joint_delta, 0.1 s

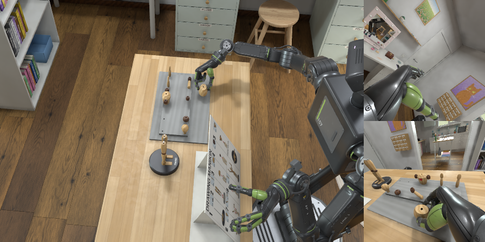R joints -7 55 20 72 105 -61 -12, 428 -511 66, 17 68 -71, 97 -24 0, 19, tips 15 21 124, 15 68 125, 7 44 67, -10 41 59, -21 40 54. L joints 44 26 -9 127 -14 -83 113, 555 303 486, 98 -22 2, -22 -97 -9, 96, tips 15 12 123, 21 -106 124, 4 -106 125, -13 -107 122, -28 -104 102. Torso joints 475. Base. Camera 839 824 1599, -14 -60 -79, -98 20 3

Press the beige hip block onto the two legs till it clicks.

R504520490564481519580486t501515497i502486496m500500498r500500498l500501499 L500500500499500501500500 B500500500
